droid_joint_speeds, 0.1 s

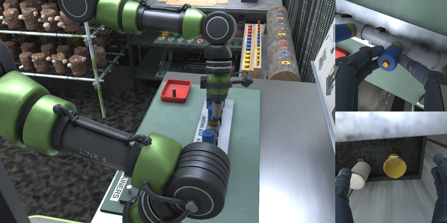R joints 5 44 32 -3 -116 -5, 625 -271 87, 0 0 -100, 100 0 0, 126, tips 0 -75 146, 12 74 147, -12 74 147. L joints -6 38 49 21 -82 104, 683 159 113, -6 31 -95, 16 -94 -31, 20, tips 0 19 144, 12 -18 146, -12 -19 146. Torso joints 829. Base. Camera 728 -549 617, -20 79 -58, 98 21 -4

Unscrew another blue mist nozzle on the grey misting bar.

[0.00, -0.01, 0.03, 0.00, -0.01, 0.00, 0.00, 0.000, 0.000, 0.000, 0.000, 0.000, 0.000, 0.000, 0.000, 0.000, 0.01, 0.01, -0.02, -0.30, 0.38, 1.25, 0.96, 0.000, 0.027, 0.018, 0.000, -0.018, 0.010, 0.000, -0.022, 0.010, 0.000, 0.000, 0.000, 0.00]
